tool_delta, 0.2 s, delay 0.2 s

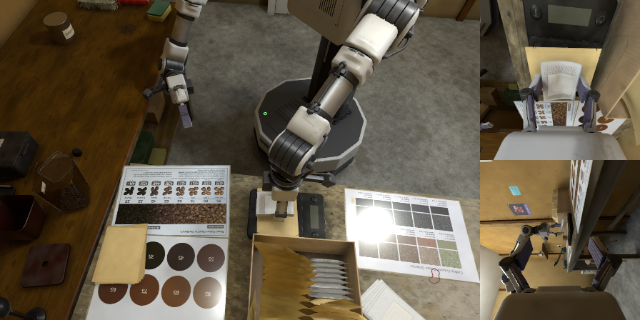R -158 721 626, 31 -1 -95, 1 100 -1, 96. L 93 722 344, -1 100 0, -5 0 -100, 59. Camera 787, 0 84 55, 100 0 0

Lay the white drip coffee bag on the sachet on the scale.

R500500500500500500501 L507504500500501499499
